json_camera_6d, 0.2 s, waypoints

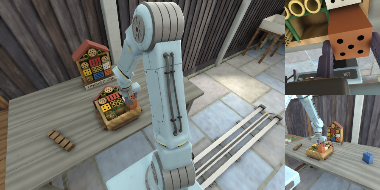R -86 29 757, 0 68 74, 85 -39 36, 48. Base. Camera 716, 0 -67 -74
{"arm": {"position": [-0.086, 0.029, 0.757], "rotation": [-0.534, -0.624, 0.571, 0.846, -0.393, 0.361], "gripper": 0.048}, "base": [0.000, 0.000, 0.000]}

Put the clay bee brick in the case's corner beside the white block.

{"arm": {"position": [-0.085, 0.057, 0.788], "rotation": [-0.528, -0.629, 0.571, 0.849, -0.386, 0.360], "gripper": 0.037}, "base": [0.000, 0.000, 0.000]}
